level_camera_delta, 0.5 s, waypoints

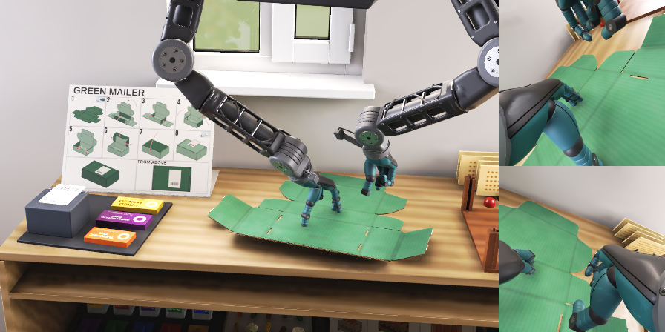R 314 780 1703, -9 99 -9, 56 13 82, 30, tips 16 16 107, 16 78 108, 6 44 74, -10 40 66. L 190 852 1733, 3 100 3, -74 4 -68, 96, tips 15 15 121, 24 -106 124, 7 -106 125, -10 -40 66. Base. Camera 867, 0 38 92, 100 -1 0

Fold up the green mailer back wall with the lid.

R560530630481531514501t499500500i500500500m500500499r500500499 L494518497499501501494t503493502i499501500m502510503r500500500 B500500500
